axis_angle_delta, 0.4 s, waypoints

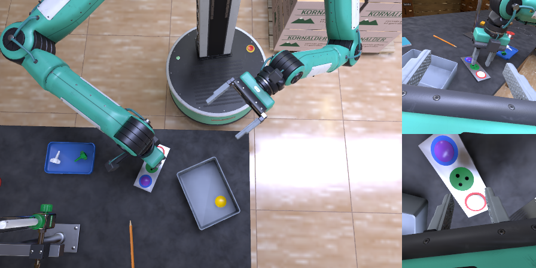R 578 -327 52, 8 2 -100, -76 -65 -7, 47. L 526 -104 197, 50 -86 -13, -86 -50 0, 110. Camera 742 -201 933, -24 4 -97, 14 99 0

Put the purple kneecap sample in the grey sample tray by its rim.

right position: 2.7 -1.4 0.4; rotation: -0.46 -0.65 0.60 25.1
left position: 0.0 0.0 0.0
